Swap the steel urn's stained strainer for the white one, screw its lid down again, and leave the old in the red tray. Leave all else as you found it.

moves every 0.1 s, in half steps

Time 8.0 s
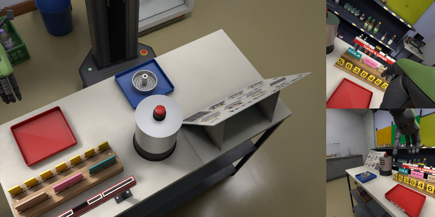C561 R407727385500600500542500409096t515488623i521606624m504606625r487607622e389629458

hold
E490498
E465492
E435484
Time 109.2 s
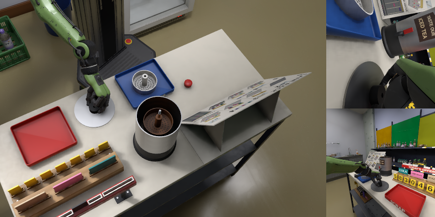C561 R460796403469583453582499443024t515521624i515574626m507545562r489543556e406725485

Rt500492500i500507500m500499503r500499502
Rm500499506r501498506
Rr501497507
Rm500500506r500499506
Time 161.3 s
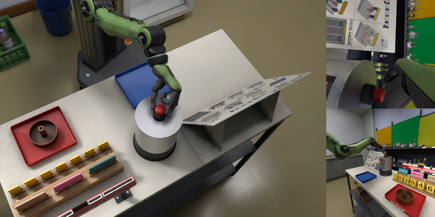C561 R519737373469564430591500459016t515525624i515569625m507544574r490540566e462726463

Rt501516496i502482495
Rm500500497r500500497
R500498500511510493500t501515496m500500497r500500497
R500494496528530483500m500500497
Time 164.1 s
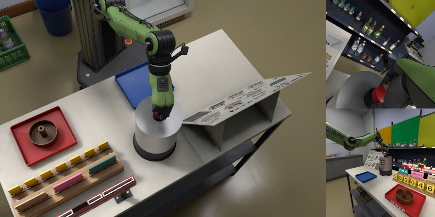C561 R519737372485599494530499404022t515522624i514574625m507545563r490543556e475712453

R507502509473404561500i501500500m500498507r500499505
R505504511463410556500t500498500m500498507r500499505
R503506510456420549500m499500506r500499506
R501506510453432541500m499501504r500499505
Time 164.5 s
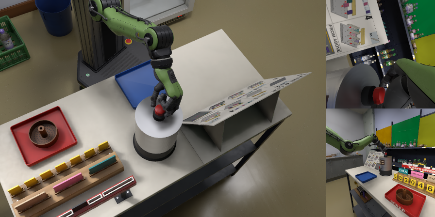C561 R519737373465580451581499441023t515520624i515573625m506543572r490541563e470720458

R499506510456446531500m500501503
R499504506468466518500
R500502502485484508500r500500501
Rm500500501
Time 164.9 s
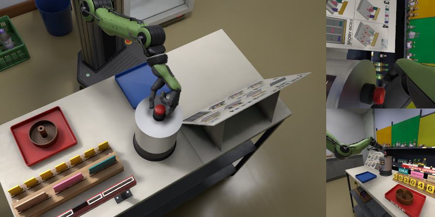C561 R519737373469564430591500460024t515520624i515574625m507544574r490541566e462726463

R502500500500500500500
hold
Rt500504500i500495500
hold
Rt500504500i500495500
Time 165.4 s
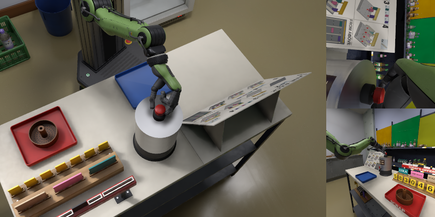C561 R519737373469564430591500459019t515523624i515571626m506543574r490541566e462726463

Rt500503500i500499500
Rt500503501
Rt500503500
Ri500495499
Rt500508497i501488497m500500498r500500498
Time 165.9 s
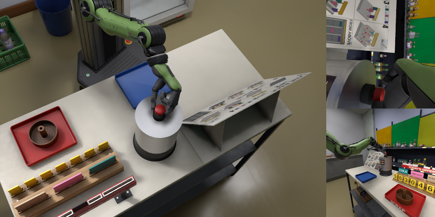C561 R519737373469565430591500459016t516526625i515570626m506543574r490541566e462726463

Rt501514496i502482495m500500497r500500497
Rt501515496i503482495m500500497r500500497
R500498500511510493500m500500497r500500497
R500496496528530483500t501515496m500500497r500500497
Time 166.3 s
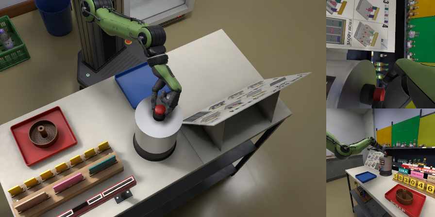C561 R519737373468567433590500457014t515527624i516568625m507544571r490541562e463726463

R501494492544552471500m500500497r500500497
R499494490553572458500m500500497r500500497
R497494490550586448500
R493496491541592442500t503515496m500500497r500501497
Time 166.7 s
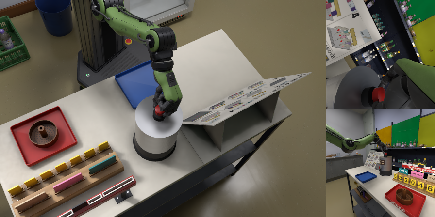C561 R519737372470593477559499419014t514527624i516568625m507544567r490541559e474715455

R491498495527594441500
R488498499515596439500t504515496i501483495m500500497
R490500503504596434500m500501498r500501499
R489502507492592429500
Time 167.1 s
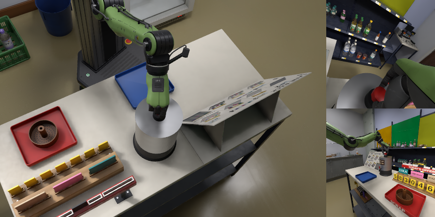C561 R519737372509600498493499400014t514527624i515568625m507544564r490542556e472713453

R489504509484576430500
R491504509477554435500
R493504509480532451500
R497502506489514475500
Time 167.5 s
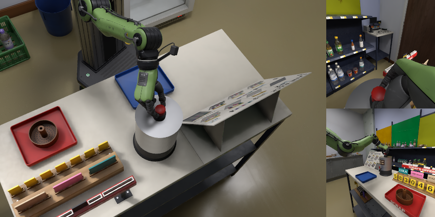C561 R518737372547585474452500413014t515527624i515568625m507545563r490542556e460722459

hold
hold
R502498502502496504500t502511497i502487497
R504498502505492513500t501504499i501496499
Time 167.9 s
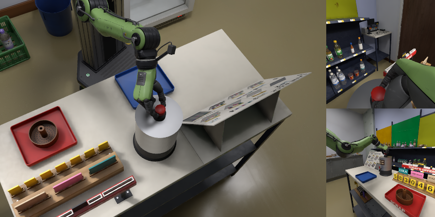C561 R518737372548583473451500413015t515527624i515568625m507545563r490542556e459723459

R508496499514478536500t500499500i500501500
R511494495524458557500t500498500i500502500
R513496495520434569500t499497500i500502500
R514498498512416570500t499496500i500502500
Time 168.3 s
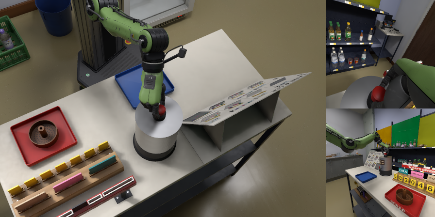C561 R519737372519598495478499402019t516525624i514572625m507545563r490542556e470715454

R512498501502408569500i500501500
R508498503490404565500
R505502507477404562500m500499503r500499503
R507504511467406559500t500499500m500500506r500499505
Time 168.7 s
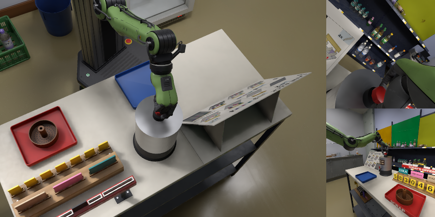C561 R519737372476596486547499411022t515522624i514573625m507544564r490542557e475713454

R505506511457416553500m500500506r500499505
R503506510452426545500t500499500i501500500m500500506r500499505
R499506510454440535500r500499504
R499504508461456526500m500499503r500499503
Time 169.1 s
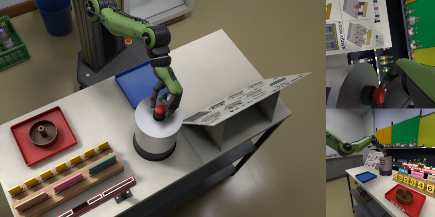C561 R519737373466573441586499450023t515521624i515573625m507544572r490540563e466724461

R500502504476476513500m500500502r500500502
R502502502491492505500
Rm500500501r500500501
hold
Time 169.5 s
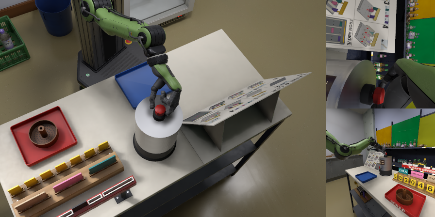C561 R519737373469564430592500460023t515521624i515573625m507544574r490540565e462726463

Rt500503500i500496500
Rt500504500
R500500500500500500500i500496500
R500500500t500503500i500495500
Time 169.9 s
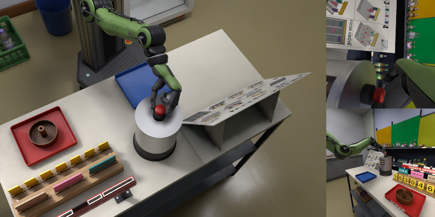C561 R519737373469564430591500460017t516524624i515570625m507543574r490540566e462726463

Rt500503500i499500500
Rt500499500i500499500
Rt500505499i501493498
Rt501511497i502486496m500500497r500500497
R500500500504504498500t501516496i502482495
R500496498520520488500m500500497r500500497
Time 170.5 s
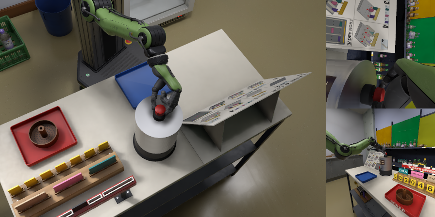C561 R519737373469565431591500459014t516526624i515568625m507543572r490540563e463726463

R501494494537540478500m500500497r500500497
R499492490549562463500m500500497
R497492490552580452500m500500497r500500497
R493494489545590445500m500500497r500501497
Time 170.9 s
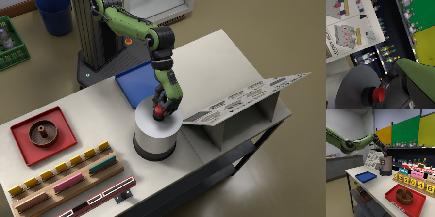C561 R519737372468590470566499425014t514527624i515568625m507543568r490540560e473716456

R491496493535594442500
R488498497521596438500m500500497r500501498
R488500501509596437500
R487500505498592431500
